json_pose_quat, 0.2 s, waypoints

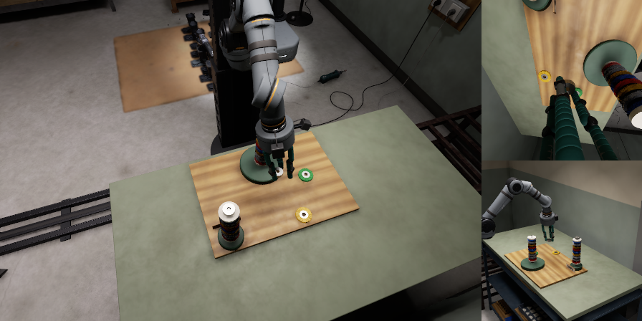R 637 -104 190, 20 16 -97, -71 -65 -26, 39. Base. Camera 1012 -372 914, -53 19 -83, 33 94 0
{"arm": {"position": [0.637, -0.104, 0.190], "rotation": [0.114, -0.907, 0.400, -0.059], "gripper": 0.039}, "base": [0.000, 0.000, 0.000]}

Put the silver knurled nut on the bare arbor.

{"arm": {"position": [0.600, -0.101, 0.226], "rotation": [0.115, -0.917, 0.378, -0.048], "gripper": 0.034}}
